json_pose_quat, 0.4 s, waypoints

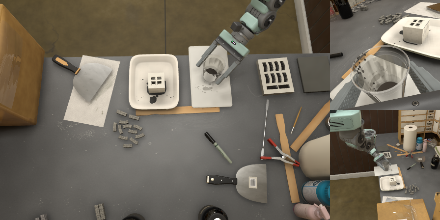R 351 331 56, 60 -63 -50, -72 -69 0, 84. Camera 746 178 981, -27 -1 -96, 1 100 -1
{"arm": {"position": [0.351, 0.331, 0.056], "rotation": [0.198, 0.796, -0.340, 0.460], "gripper": 0.084}}

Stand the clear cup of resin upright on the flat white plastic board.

{"arm": {"position": [0.326, 0.357, 0.073], "gripper": 0.110}}
